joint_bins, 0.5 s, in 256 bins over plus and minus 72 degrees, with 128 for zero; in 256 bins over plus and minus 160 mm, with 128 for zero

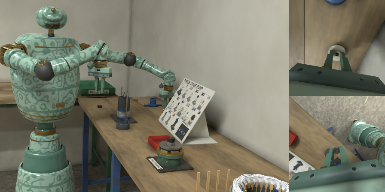R joints 87 6 -65 86 137 -147 -161, 469 7 1075, 0 0 -100, -90 -44 0, 19. L joints 82 71 -100 49 -101 81 -75, 424 663 874, 0 1 -100, 48 88 1, 22. Torso joints 341. Base. Camera 1722 -1150 1412, -63 75 -20, 76 65 5

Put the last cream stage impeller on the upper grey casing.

128 128 128 128 128 128 128 2 137 134 127 140 119 135 132 34 128 128 128 128
